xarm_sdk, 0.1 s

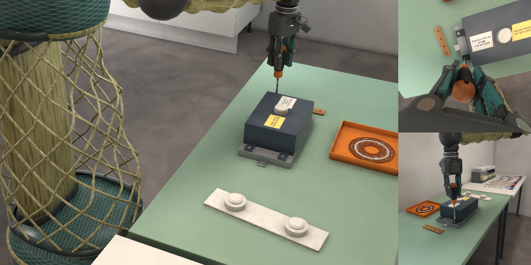R 734 97 1009, -1 0 -100, -52 -85 0, 30. Camera 1088 -1362 1701, -32 78 -54, 92 40 3
arm.set_servo_cartesian([733.7, 96.7, 1008.9, -179.9, 0.4, -31.4])
arm.set_gripper_position(231)

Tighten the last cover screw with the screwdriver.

arm.set_servo_cartesian([734.5, 96.8, 1006.7, -179.9, 0.4, -57.4])
arm.set_gripper_position(160)
